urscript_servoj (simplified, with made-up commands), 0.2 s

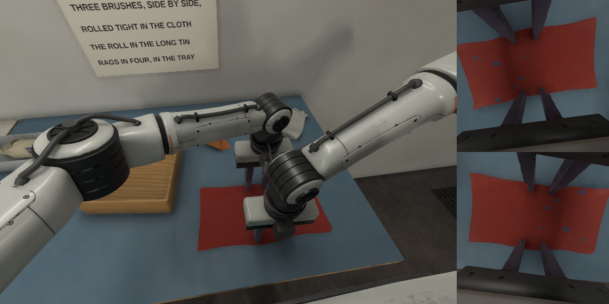R joints 102 33 -127 133 76 -61 105, 289 -135 15, 0 0 -100, -7 -100 0, 41. L joints 78 -16 -96 57 81 -82 -110, 432 -146 14, 0 0 -100, 8 100 0, 37. Torso joints 376. Base. Head -10 50. Camera 145 -13 521, 63 -11 -76, -18 -98 0
right: servoj([1.7729, 0.5676, -2.2151, 2.3134, 1.3179, -1.0678, 1.8313])
right: rq_move(174)
left: servoj([1.3602, -0.2858, -1.6683, 0.9991, 1.4186, -1.4304, -1.9121])
left: rq_move(181)
set_torso([0.376])
set_base([0.000, 0.000, 0.0000])
set_head([-0.1766, 0.8710])

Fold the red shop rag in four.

right: servoj([1.7699, 0.5673, -2.2168, 2.3091, 1.3162, -1.0655, 1.8281])
right: rq_move(179)
left: servoj([1.3587, -0.2866, -1.6691, 0.9969, 1.4180, -1.4293, -1.9113])
left: rq_move(186)
set_head([-0.1786, 0.8708])
